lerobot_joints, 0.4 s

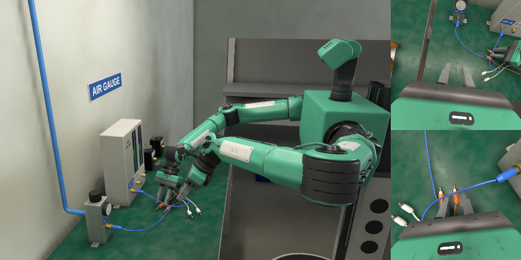R joints 80 11 -101 65 -85 44 -17, 725 76 19, 20 49 -85, 93 -38 0, 28. L joints 118 62 -121 120 70 -61 -118, 599 306 211, 53 -3 -85, -5 -100 1, 28. Torso joints 572. Camera 455 1135 734, 12 -93 -34, -99 -12 1
{"right_j1.pos": 80.0, "right_j2.pos": 11.2, "right_j3.pos": -100.6, "right_j4.pos": 65.0, "right_j5.pos": -84.6, "right_j6.pos": 43.6, "right_j7.pos": -17.5, "right_grip.pos": 26, "left_j1.pos": 118.1, "left_j2.pos": 61.7, "left_j3.pos": -120.7, "left_j4.pos": 120.4, "left_j5.pos": 70.1, "left_j6.pos": -60.6, "left_j7.pos": -118.1, "left_grip.pos": 26, "t1.pos": 571.7}

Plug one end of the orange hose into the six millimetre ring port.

{"right_j1.pos": 79.4, "right_j2.pos": 10.0, "right_j3.pos": -100.5, "right_j4.pos": 63.3, "right_j5.pos": -84.6, "right_j6.pos": 43.4, "right_j7.pos": -17.9, "right_grip.pos": 26, "left_j1.pos": 118.1, "left_j2.pos": 61.7, "left_j3.pos": -120.7, "left_j4.pos": 120.3, "left_j5.pos": 70.1, "left_j6.pos": -60.6, "left_j7.pos": -118.1, "left_grip.pos": 26, "t1.pos": 571.7}
